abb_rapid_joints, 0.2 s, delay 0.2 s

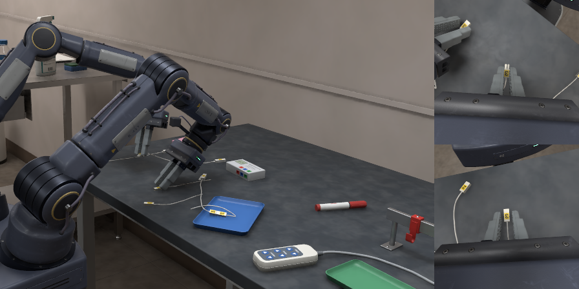R joints -4 49 1 73 -2 100 28, 434 -144 16, -67 19 -72, 27 96 1, 19. L joints -26 49 -1 66 0 88 51, 472 -15 67, -35 -14 -93, -38 92 0, 9. Torso joints 412. Camera -554 -1197 568, 72 63 -29, 67 -74 4
T_ROB_R: MoveAbsJ [-3.5,49.3,0.9,72.6,-1.7,100.1,27.8], vmax, fine, tool0;
T_ROB_R: g_MoveTo 18.8;
T_ROB_L: MoveAbsJ [-25.7,49.0,-1.0,66.1,-0.4,87.8,51.1], vmax, fine, tool0;
T_ROB_L: g_MoveTo 8.8;
Set_torso [412.1];

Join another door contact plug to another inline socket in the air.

T_ROB_R: MoveAbsJ [-3.7,48.7,1.0,72.7,-1.6,100.5,28.0], vmax, fine, tool0;
T_ROB_R: g_MoveTo 0.0;
T_ROB_L: MoveAbsJ [-25.8,48.9,-1.1,66.4,-0.1,87.4,51.8], vmax, fine, tool0;
T_ROB_L: g_MoveTo 0.0;
